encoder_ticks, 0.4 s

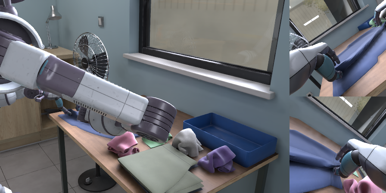R joints 91 39 -108 128 -12 -93 105, 604 -48 35, 46 -2 -89, 89 -3 46, 31, tips 22 32 153, 30 84 154, 6 84 154. L joints -13 39 16 135 28 -30 13, 488 352 38, 46 -9 -88, -87 16 -47, 31, tips 21 -32 153, 30 -84 155, 6 -84 154. Torso joints 437. Base. Camera -62 -1091 619, 56 77 -31, 81 -59 2
3081,2494,823,3506,1915,993,3238,31,22,32,153,30,84,154,6,84,154,1897,2489,2229,3584,2368,1710,2196,31,21,-32,153,30,-84,155,6,-84,154,437,0,0,2048

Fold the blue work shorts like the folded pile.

3088,2499,850,3506,1995,1018,3221,31,22,32,153,30,84,155,6,83,154,1920,2523,2222,3588,2384,1635,2214,32,21,-32,153,30,-84,155,6,-84,155,437,0,0,2048
